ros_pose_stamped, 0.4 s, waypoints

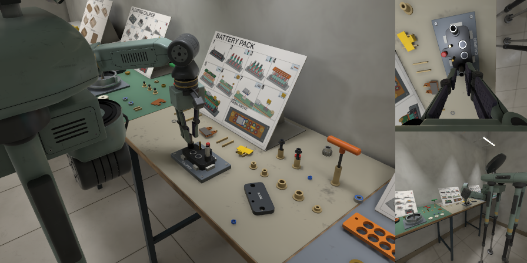R 519 90 86, 0 0 -100, -98 18 0, 18. Base. Camera 87 -585 572, 48 71 -52, 81 -59 -5
pose: {position: {x: 0.5186, y: 0.0899, z: 0.0856}, orientation: {x: -0.640, y: 0.768, z: 0.000, w: 0.001}}
gripper: {position: 0.0183}
base: {forward: 0.0000, left: 0.0000, turn_left: 0.000}

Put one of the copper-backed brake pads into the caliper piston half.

pose: {position: {x: 0.5195, y: 0.0903, z: 0.1026}, orientation: {x: -0.640, y: 0.768, z: 0.000, w: 0.001}}
gripper: {position: 0.0584}
base: {forward: 0.0000, left: 0.0002, turn_left: 0.000}
